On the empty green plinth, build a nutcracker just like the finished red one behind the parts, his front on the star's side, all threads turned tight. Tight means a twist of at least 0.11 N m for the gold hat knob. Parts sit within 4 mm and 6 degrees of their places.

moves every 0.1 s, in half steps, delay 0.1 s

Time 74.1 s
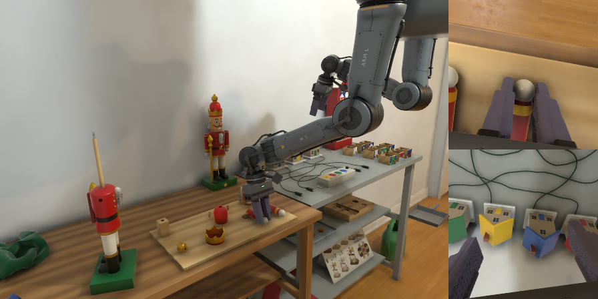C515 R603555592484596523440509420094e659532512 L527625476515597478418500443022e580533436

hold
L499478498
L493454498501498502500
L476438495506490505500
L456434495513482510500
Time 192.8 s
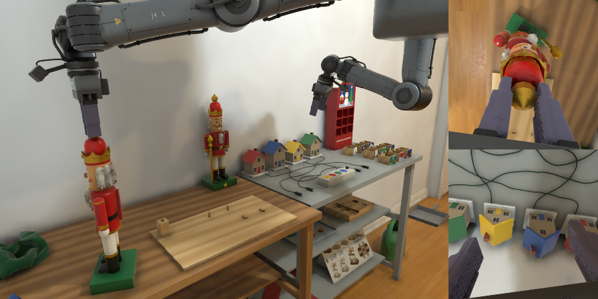C515 R603555592484596523440509420094e659532512 L422535422500600500448500585026e505470417

hold
L500500500500502500500
L500500500500512500500
L500500500500524500500
L500500500500528500500
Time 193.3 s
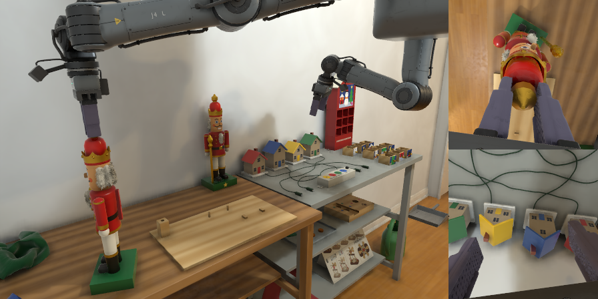C515 R603555592484596523440509420094e659532512 L422535422500600500453500588026e505470417

L500500500500526500500
L500500500500518500500
hold
hold
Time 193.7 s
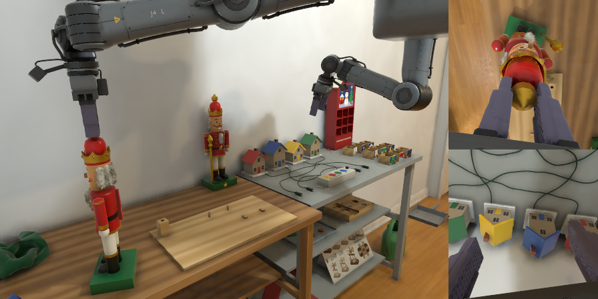C515 R603555592484596523440509420094e659532512 L422535422500600500466500594026e504469417

L500500500500496500500
L500500500500492500500
hold
L501500502500496500520
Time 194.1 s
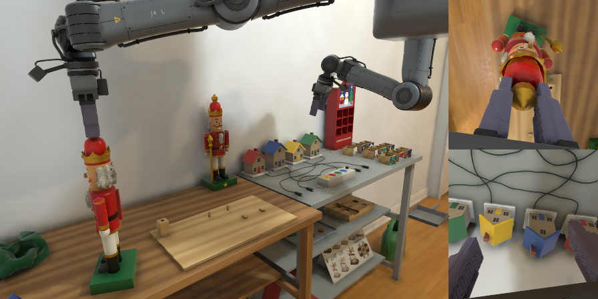C515 R603555592484596523440509420094e659532512 L422535422500600500463500593026e504469417

hold
L500500500
hold
hold
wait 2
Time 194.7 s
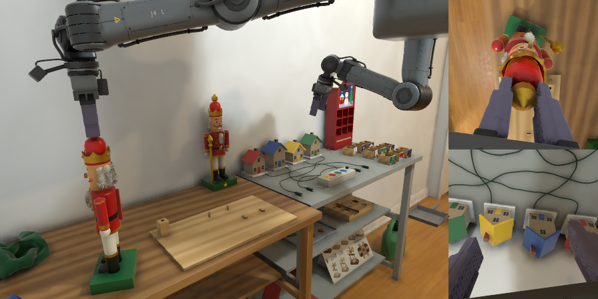C515 R603555592484596523440509420094e659532512 L422535422500600500462500593026e505469417

hold
hold
hold
hold
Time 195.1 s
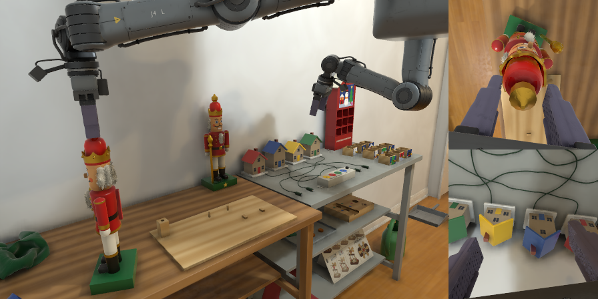C515 R603555592484596523440509420094e659532512 L422535422500600500462500593046e504469417

hold
L502478499
L502458496500500503470
L501454484501500512500
L504464479501502522500e511530479
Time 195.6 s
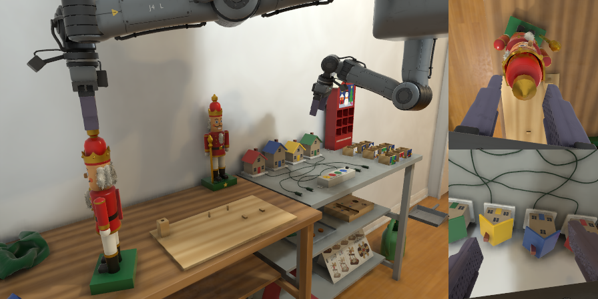C515 R603555592484596523440509420094e659532512 L422529421497600500462499593046e504467417

L503472488503504523500e518564501
L506486485503500520500e526590528
L510498480503498518500e528584534
L512500476502498519500e529570531
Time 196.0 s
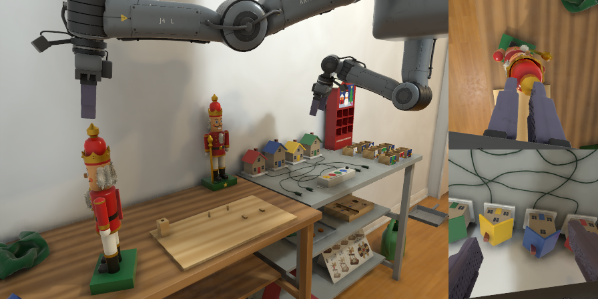C515 R603555593484596523440509420094e659532512 L423524417480598502464491593016e508480417

L509490476502500526500e536572531
L515488474503500533500e546578531
L524488472504498535500e551576524
L532488476504500535500e555572526
